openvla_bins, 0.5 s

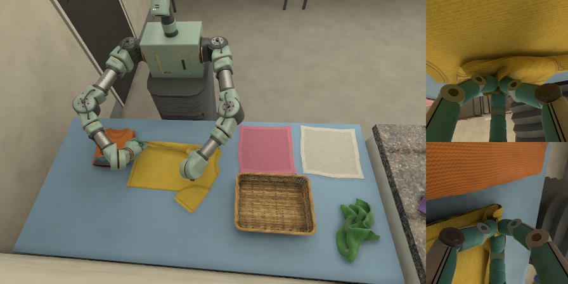R -374 13 1180, 11 -26 96, 50 -82 -28, 1, tips 0 -8 147, 7 5 148, -8 5 147. L -60 56 1118, 10 -21 97, -95 25 16, 3, tips 0 12 146, 9 -3 146, -7 -2 146. Base. Camera 1835, -7 -49 -87

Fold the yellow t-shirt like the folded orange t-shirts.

128 130 127 128 128 128 39 128 92 148 168 151 160 91 149 158 128 130 127 128 128 128 45 128 161 146 165 106 157 87 104 159 128 128 128
